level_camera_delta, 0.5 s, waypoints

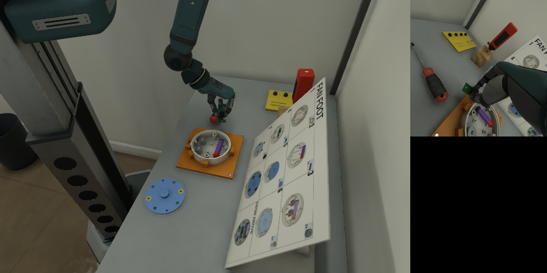R 24 541 634, 0 100 0, 100 0 -9, 4, tips 15 34 124, 16 60 125, 6 45 63. Base. Camera 632, -4 71 70, 100 5 0

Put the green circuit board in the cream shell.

R456527415501533500496t501510497i502490497m500500500 B500500500
